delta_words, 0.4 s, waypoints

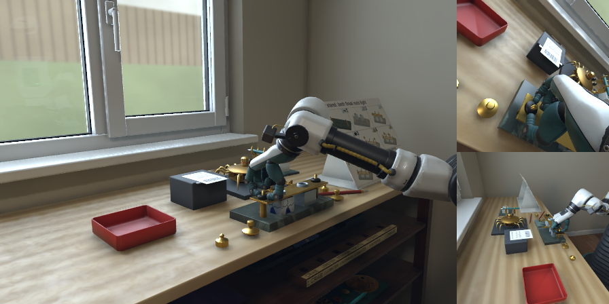R 78 257 802, -1 100 0, -68 -1 73, 11, tips 17 28 106, 18 64 107, 6 44 74, -10 40 66, -21 39 59. Base. Camera 317, 0 18 98, 100 2 0

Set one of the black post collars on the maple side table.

R up 9 tipaway 0 close 11t500504498i501495498m500500495r500500495l501500496 B500500500
